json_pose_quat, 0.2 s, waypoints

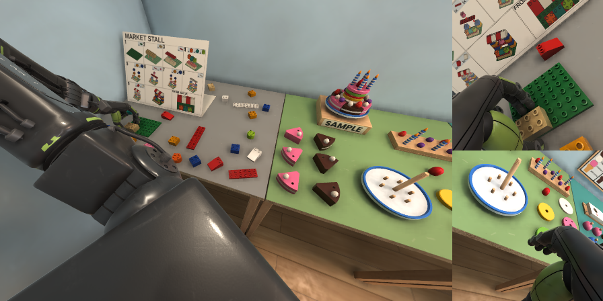R 417 -294 90, 0 0 -100, 96 27 0, 96, tips 15 -12 123, 21 106 124, 4 106 125, -13 107 122, -28 104 102. L 83 683 27, 1 0 -100, -87 -49 0, 42, tips 15 -18 124, 24 -76 126, 6 -75 126, -10 -40 66, -21 -40 59. Base. Head 49 51. Camera 69 58 450, 42 48 -77, 75 -66 0
{"right": {"position": [0.417, -0.294, 0.090], "rotation": [0.000, 0.606, 0.796, 0.001], "gripper": 0.096, "thumb": [0.015, -0.012, 0.123], "index": [0.021, 0.106, 0.124], "middle": [0.004, 0.106, 0.125], "ring": [-0.013, 0.107, 0.122], "little": [-0.028, 0.104, 0.102]}, "left": {"position": [0.083, 0.683, 0.027], "rotation": [0.000, -0.862, 0.506, -0.004], "gripper": 0.042, "thumb": [0.015, -0.018, 0.124], "index": [0.024, -0.076, 0.126], "middle": [0.006, -0.075, 0.126], "ring": [-0.010, -0.040, 0.066], "little": [-0.021, -0.040, 0.059]}, "base": [0.000, 0.000, 0.000], "head": [0.856, 0.885]}

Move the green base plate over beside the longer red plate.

{"right": {"position": [0.417, -0.295, 0.090], "rotation": [0.000, 0.606, 0.796, 0.002]}, "left": {"gripper": 0.019, "thumb": [0.015, -0.029, 0.124], "index": [0.024, -0.063, 0.126], "middle": [0.006, -0.063, 0.126]}, "head": [0.853, 0.885]}
